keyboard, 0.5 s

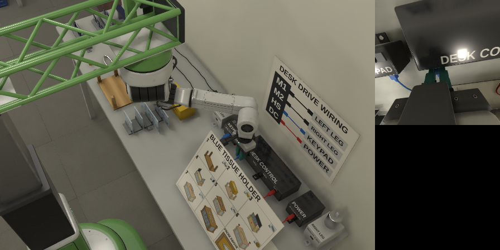R 224 1328 886, -1 100 0, 50 0 -86, 14. Base. Camera 1370, 0 79 62, 100 0 0

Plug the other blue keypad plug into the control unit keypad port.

> d3 w1 x14
